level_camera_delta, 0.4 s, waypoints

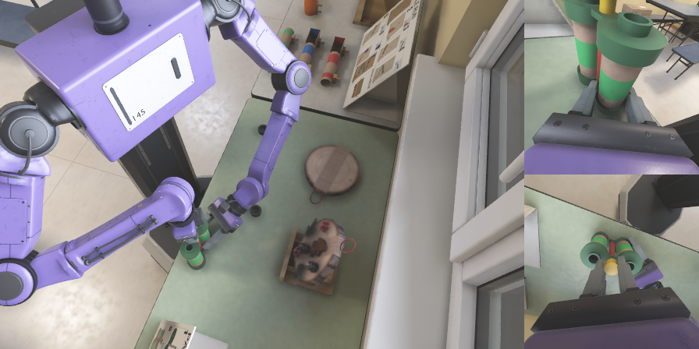R -205 897 328, 0 100 0, -19 0 98, 24. L -200 1019 360, -73 42 -54, -60 -1 80, 51. Base. Camera 1041, -2 87 49, 100 2 0

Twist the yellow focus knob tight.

R500500501500499500512 L500500500500499499490 B500500500
